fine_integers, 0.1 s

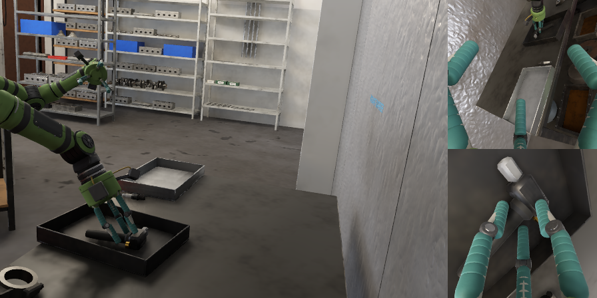R 388 -554 37, 39 -42 -82, 56 -60 57, 37. L 487 90 324, -21 -97 -12, -94 23 -26, 102. Camera 101 -1397 482, 52 82 -25, 85 -52 9
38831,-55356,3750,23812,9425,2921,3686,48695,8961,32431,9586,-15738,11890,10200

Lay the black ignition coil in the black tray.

38832,-55355,3749,23854,9465,2827,5200,48706,8937,32425,9588,-15737,11886,10200
